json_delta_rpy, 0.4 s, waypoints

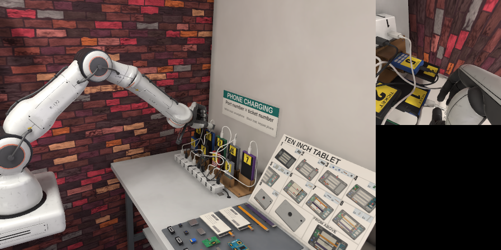R 913 219 195, 93 -7 -36, 7 100 1, 6, tips 24 47 155, 25 87 157, 9 62 105, -14 57 94, -30 55 85. Base. Camera 134 -944 662, 46 83 -32, 88 -48 3

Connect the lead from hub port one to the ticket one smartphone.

{"arm": {"position": {"x": -40.6, "y": 0.3, "z": 19.4}, "rotation": {"roll": -0.3, "pitch": 0.7, "yaw": -0.1}, "grip": 0.12, "thumb": {"thumb_x": 0.0, "thumb_y": -9.0, "thumb_z": 0.0}, "index": {"index_x": -1.0, "index_y": 8.0, "index_z": 0.0}, "middle": {"middle_x": -0.2, "middle_y": 0.4, "middle_z": 0.6}, "ring": {"ring_x": -0.1, "ring_y": -0.6, "ring_z": -0.9}, "little": {"little_x": -0.5, "little_y": 0.7, "little_z": -0.5}}, "base": {"forward": 0.2, "left": -0.3, "turn_left": 0.0}}
